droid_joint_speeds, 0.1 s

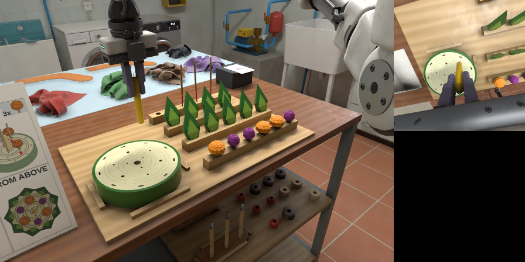R joints 36 108 -89 101 -73 88 -115, 723 134 1046, 1 -1 -100, -1 -100 1, 15. Torso joints 678. Base. Camera 153 367 1273, 71 -50 -50, -59 -81 -3

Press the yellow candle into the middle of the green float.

[-0.14, -0.01, -0.03, 0.41, -0.03, -0.15, 0.51, 1.00, 0.000, 0.000, 0.000, 0.00]
